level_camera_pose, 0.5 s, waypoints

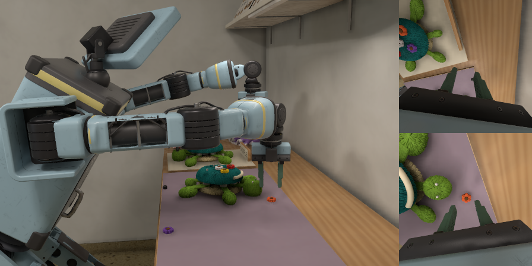R 203 369 1061, 0 100 -1, 99 0 -13, 43. L 209 250 1477, 0 100 -1, 92 0 -39, 39. Base. Camera 440, -1 19 98, 100 3 0
R551592515500600499599500487043 L552562619500600499592500461039 B500500500

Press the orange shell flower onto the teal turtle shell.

R551596515500600499599499487043
